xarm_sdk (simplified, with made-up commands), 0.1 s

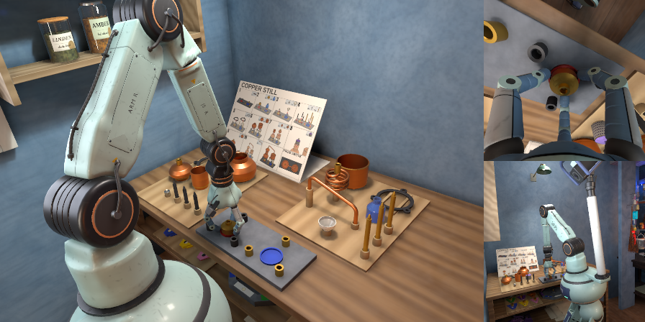R 42 -352 814, -2 0 -100, 100 -9 -2, 49, tips 0 -33 146, 28 16 146, -28 16 146. Base. Camera -579 149 1472, 64 -59 -49, -71 -70 -8
arm.set_servo_cartesian([41.8, -351.7, 814.5, -179.0, 0.1, 84.6])
arm.set_gripper_position(293)
arm.move_thumb(0.0, -33.2, 146.3)
arm.move_index(27.9, 15.8, 145.9)
arm.move_middle(-27.8, 16.5, 146.0)
base.move(0.0, 0.0, 0.0)

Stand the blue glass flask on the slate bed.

arm.set_servo_cartesian([41.8, -351.7, 814.8, -179.0, 0.1, 84.6])
arm.set_gripper_position(319)
arm.move_thumb(0.0, -34.6, 146.3)
arm.move_index(30.3, 17.0, 145.9)
arm.move_middle(-30.2, 17.7, 146.0)
base.move(0.0, 0.1, 0.0)
